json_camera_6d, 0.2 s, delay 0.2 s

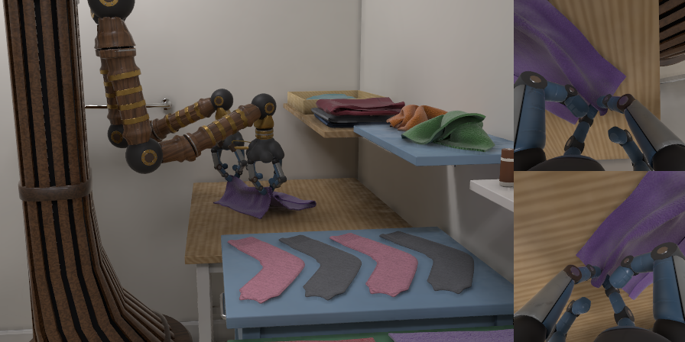R 31 62 1935, 3 95 30, 82 -20 54, 4, tips 0 -9 178, 34 0 132, 1 15 181, -34 0 133. L -93 23 2118, 11 98 17, -82 19 -54, 4, tips 0 7 177, 35 0 132, 0 -17 181, -34 0 132. Camera 1282, -1 -98 -20
{"right": {"position": [0.031, 0.062, 1.935], "rotation": [-0.575, -0.225, 0.787, 0.818, -0.195, 0.542], "gripper": 0.004, "thumb": [0.000, -0.009, 0.178], "index": [0.034, 0.000, 0.132], "middle": [0.001, 0.015, 0.181], "ring": [-0.034, 0.000, 0.133]}, "left": {"position": [-0.093, 0.023, 2.118], "rotation": [0.562, 0.083, -0.823, -0.820, 0.189, -0.541], "gripper": 0.004, "thumb": [0.000, 0.007, 0.177], "index": [0.035, 0.000, 0.132], "middle": [0.000, -0.017, 0.181], "ring": [-0.034, 0.000, 0.132]}}

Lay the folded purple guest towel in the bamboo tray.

{"right": {"position": [0.030, 0.056, 1.934], "rotation": [-0.568, -0.226, 0.792, 0.823, -0.193, 0.535], "gripper": 0.000, "thumb": [0.000, -0.004, 0.175], "index": [0.034, 0.000, 0.132], "middle": [0.000, 0.005, 0.176], "ring": [-0.034, 0.000, 0.133]}, "left": {"position": [-0.094, 0.018, 2.118], "rotation": [0.555, 0.085, -0.828, -0.825, 0.186, -0.534], "gripper": 0.000, "thumb": [0.000, 0.004, 0.175], "index": [0.034, 0.000, 0.132], "middle": [0.000, -0.006, 0.176], "ring": [-0.034, 0.000, 0.132]}}
